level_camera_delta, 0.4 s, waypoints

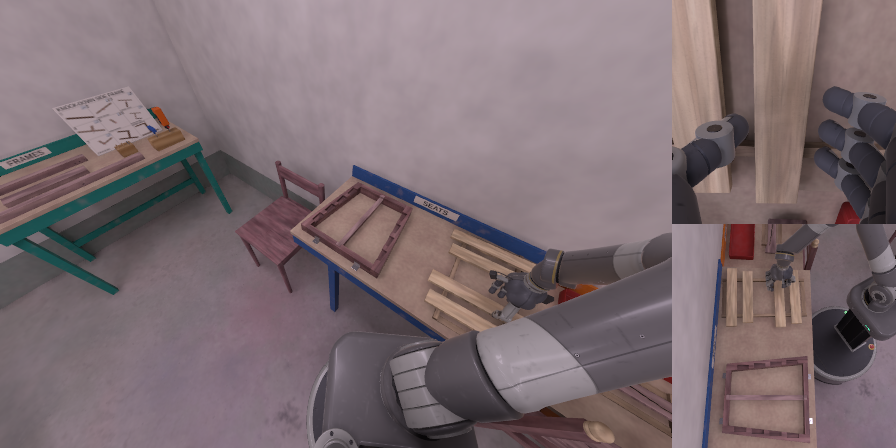R 577 787 280, 2 100 3, 57 -3 82, 61, tips 0 -43 175, 30 41 178, 0 41 178, -30 41 178. Base. Camera 854, 0 77 63, 100 0 0

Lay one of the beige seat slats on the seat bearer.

R499534500500500499501t500500500i500500500m500500500r500500500 B500500500
